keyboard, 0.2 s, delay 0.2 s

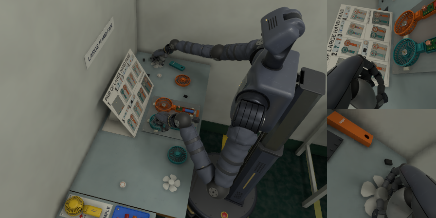R 23 1168 1399, -3 100 1, -91 -3 41, 12, tips 17 27 106, 18 65 107, 6 44 72, -10 40 64, -21 39 57. L 42 1031 742, -34 94 -8, 36 5 -93, 0, tips 17 -40 106, 20 -52 107, 7 -44 68, -10 -42 60, -21 -41 55. Base. Camera 1169, 4 76 64, 100 -6 0

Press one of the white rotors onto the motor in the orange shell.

R> d9 r13 s29 e2 x12 middle 0 0 -2 ring 0 0 -2 little 1 1 -1
